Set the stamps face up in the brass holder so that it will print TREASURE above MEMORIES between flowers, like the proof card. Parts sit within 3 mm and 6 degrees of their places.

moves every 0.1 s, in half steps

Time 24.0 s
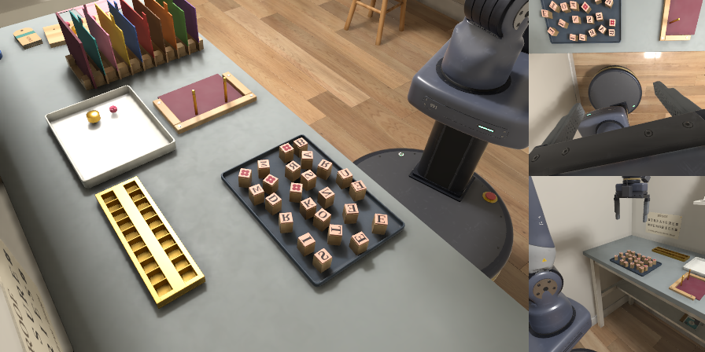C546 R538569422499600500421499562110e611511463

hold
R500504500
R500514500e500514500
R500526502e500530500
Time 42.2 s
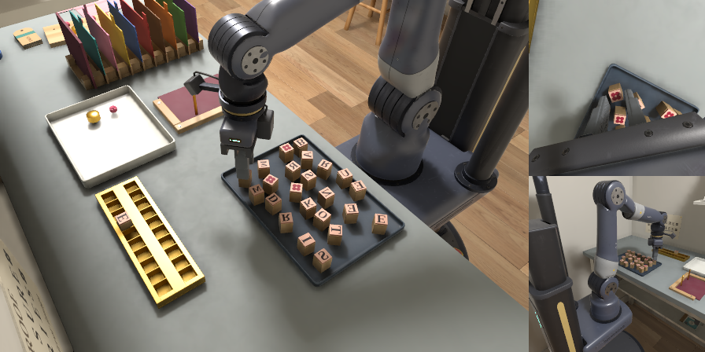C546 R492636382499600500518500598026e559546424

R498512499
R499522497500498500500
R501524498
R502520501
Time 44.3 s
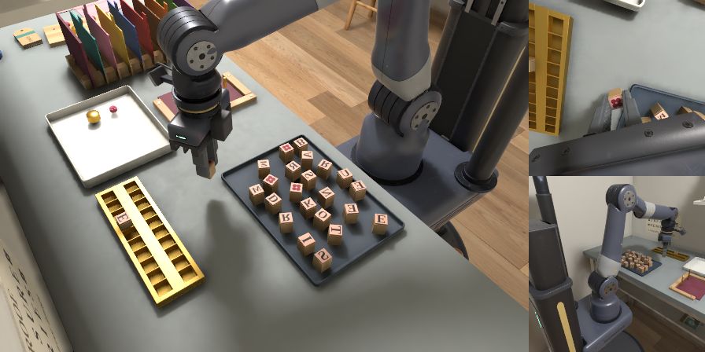C546 R474632378500600500541500591019e547549419

R388504481499544502500
R388502481499546502500
R388500481499544502500
R395500482500542500500
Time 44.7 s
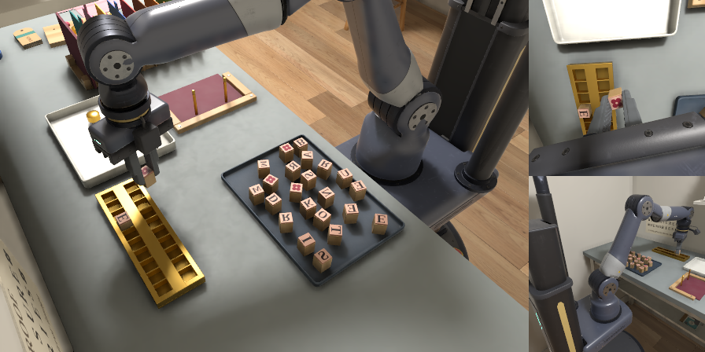C546 R449632374500600500569500573019e527559411

R412500484500536500500
R431500489499528502500
R454498492499518502500
R473498495499510502500
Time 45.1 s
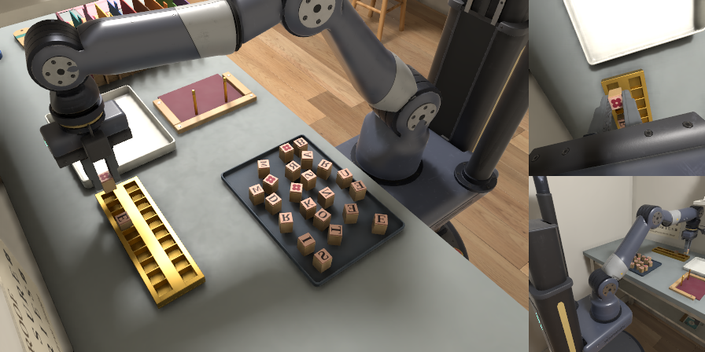C546 R436633371500600500581500558019e513570406

hold
hold
R502498501
hold
R502506501
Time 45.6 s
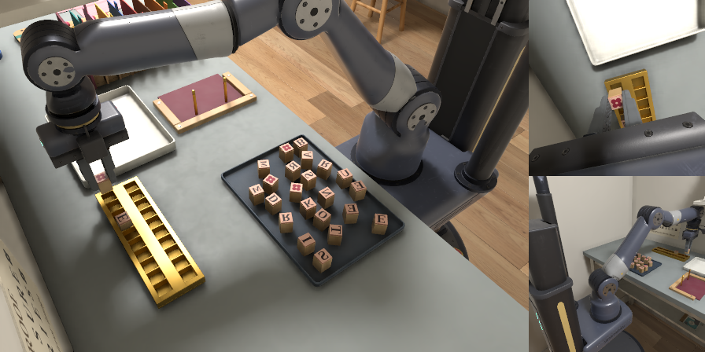C546 R435633371499600500582501558019e512571406

R501522503
R501530503
R502526501
R502522501
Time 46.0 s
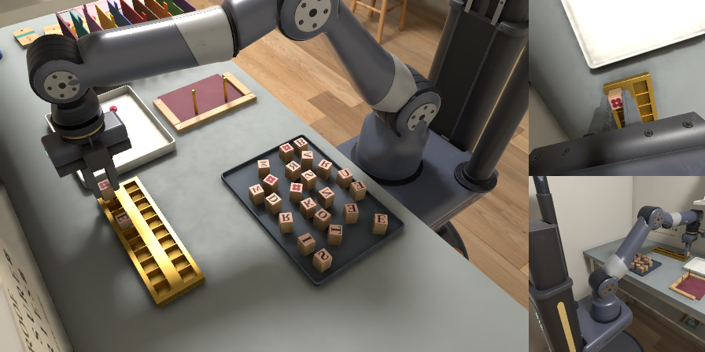C546 R435638371500600500582501558019e512571406

R502518501
R501514503
hold
hold
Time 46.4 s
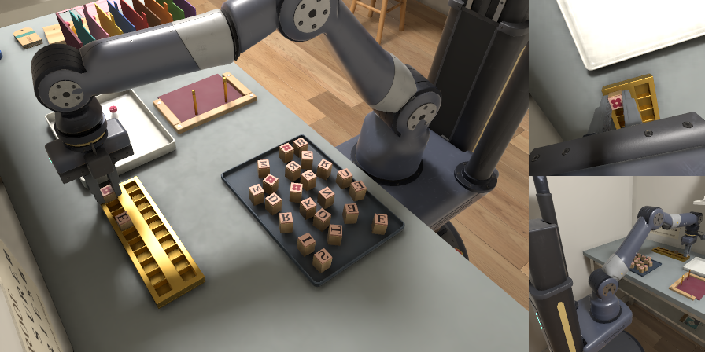C546 R435641371499600500582501558019e512572406

R501502503500502500510
R501502503500502500507
hold
R502498501
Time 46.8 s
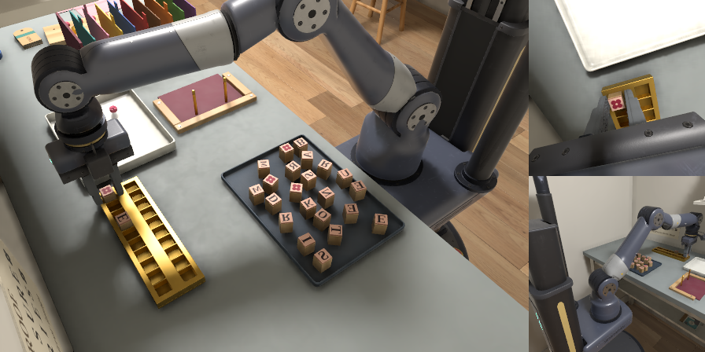C546 R435641371500600500582501557026e511572406

R500488500
R500470500
R504464502500496500500
R510472503500492500500
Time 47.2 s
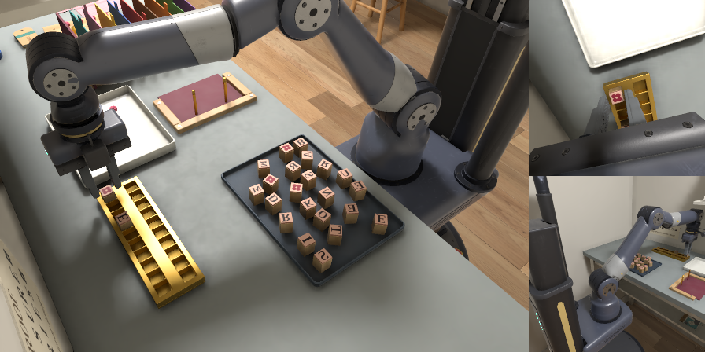C546 R435636371500600500581500559026e512571406

R525484504500482500500
R545492505500466500500
R571498507500444500500
R595500508500424500500
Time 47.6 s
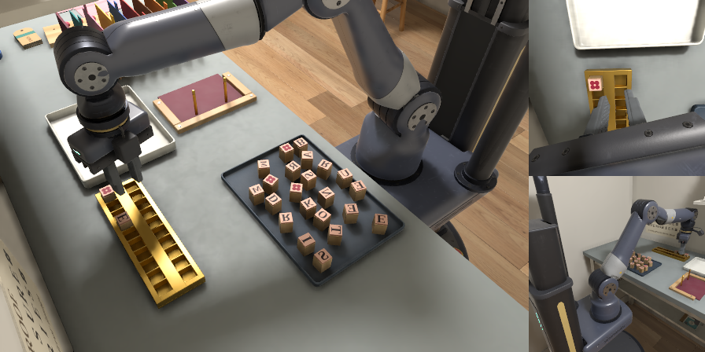C546 R447635373500600500558500582026e520564408

R607500510500416500500
R611500512500412500500
R613500513500410500500
R613500513500410500500
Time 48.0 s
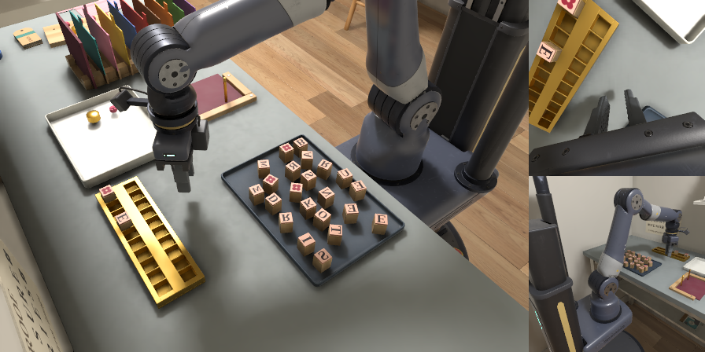C546 R471635375499600500495500600026e539553414

R613500513500410500500
R611500512501410498500
R603498510501416498500
R590498508501428498500
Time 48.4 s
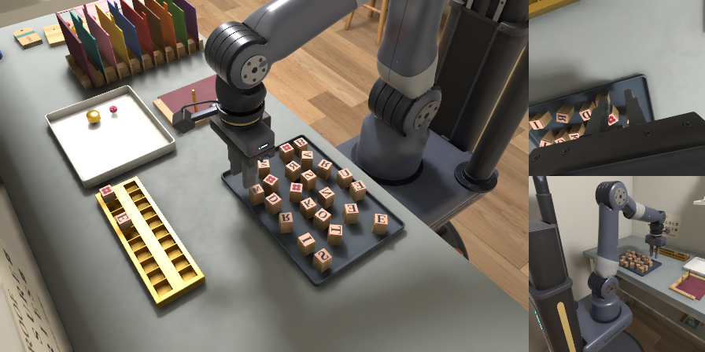C546 R494636377499600500436499577026e556547422

R570500509501444498500
R546500506500462500500
R528498503498478499500
R511498501499490497500
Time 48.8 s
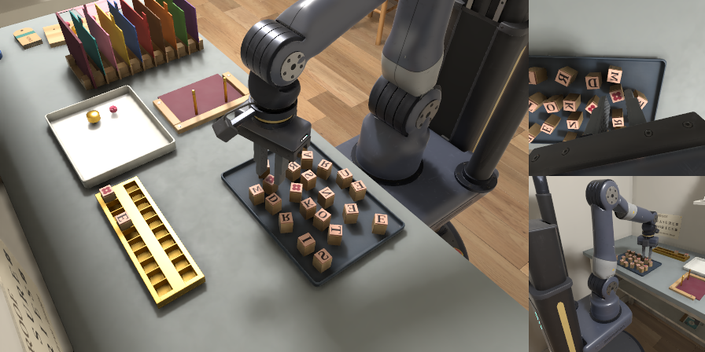C546 R503635378499600499419500558026e564545427

R502500501501498498500
hold
hold
R499512502
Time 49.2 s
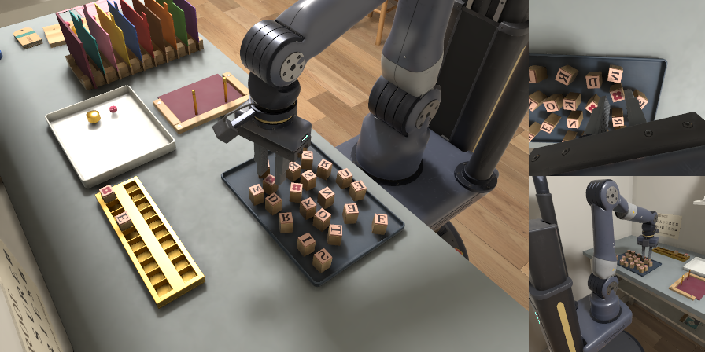C546 R503636378499600500418499558026e564545427

R499526502
R499526502
R499520502
hold
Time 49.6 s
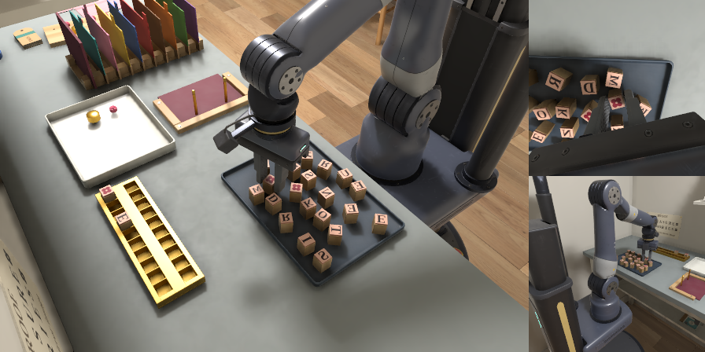C546 R503641378500600500419500558026e562546426

hold
R500500500
hold
R500500500500500500489
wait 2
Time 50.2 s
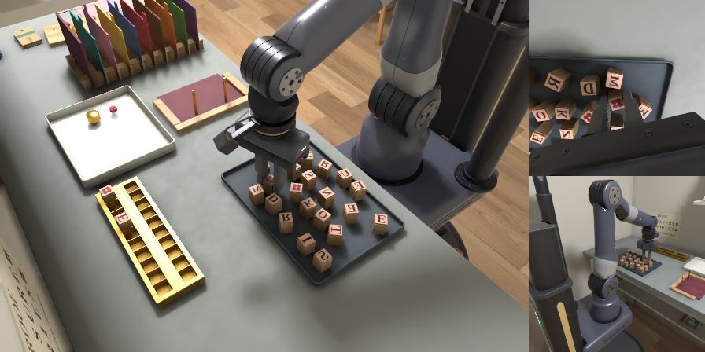C546 R503641378499600500419500558022e562546425

hold
R499494502
R499472502
R500450500
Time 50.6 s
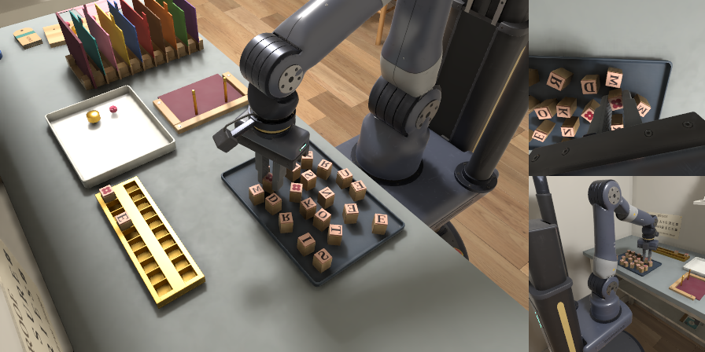C546 R503639378499600500419500558019e563546426

R497454496500498500500
R490472488500492500500
R476488472500478500500
R461496453500464500500
